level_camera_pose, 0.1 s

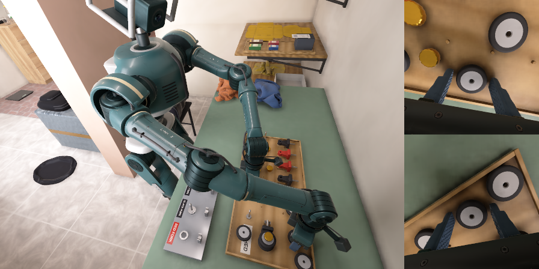R 253 682 223, -1 100 0, -58 0 -81, 60. L 142 680 429, 0 100 1, -26 0 -96, 61. Base. Camera 703, -5 68 73, 100 7 0
R563670306499600500442500419060 L535670357500600501474500404061 B500500500

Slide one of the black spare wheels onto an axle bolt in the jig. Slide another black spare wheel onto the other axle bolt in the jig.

R563670306500600500442500419035 L535670357500600500474500404035
